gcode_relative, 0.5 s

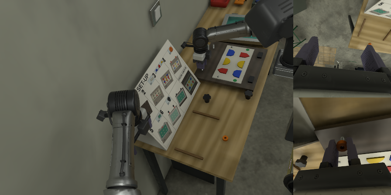R 551 -459 70, 0 0 -100, 0 -100 0, 21. L 521 160 340, 0 0 -100, 0 -100 0, 94. Base. Camera 169 467 1041, 43 -49 -75, -87 -46 -20

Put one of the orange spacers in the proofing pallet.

T1 G91 G1 X-0.5 Y-0.6 Z-12.9 A0.0 B0.0 C0.0 S11.5
